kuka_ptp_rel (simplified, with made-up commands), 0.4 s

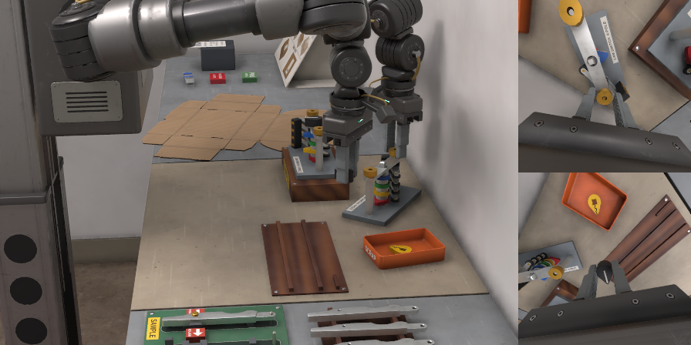R joints 104 16 -113 104 -69 8 32, 499 -127 137, -1 0 -100, -58 -82 0, 26. L joints 93 -4 -108 49 -78 14 167, 628 58 113, 0 0 -100, -39 92 0, 32. Torso joints 740. Base. Camera 269 -1597 730, 4 93 -37, 100 -5 -2

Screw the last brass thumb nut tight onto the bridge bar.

R: PTP_REL {A1 0.01, A2 0.02, A3 0.01, A4 0.06, A5 0.00, A6 -0.02, A7 0.03}
R: GRIP(0.0)
L: PTP_REL {A1 0.03, A2 0.00, A3 -0.06, A4 0.05, A5 0.03, A6 0.04, A7 -0.23}
L: GRIP(20.4)
